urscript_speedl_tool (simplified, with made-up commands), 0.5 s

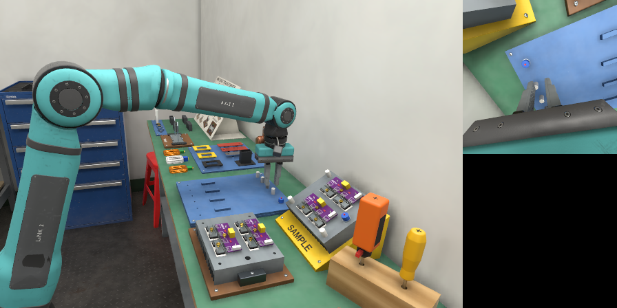R 141 438 913, -1 100 0, -98 -1 -18, 21. Base. Camera 497, 1 36 93, 100 -3 0

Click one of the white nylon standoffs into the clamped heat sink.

speedl(in_tool([-0.016, -0.015, 0.026, 0.01, 0.00, -0.10]), a=5)
rq_move(207)
set_base([0.000, 0.000, 0.000])
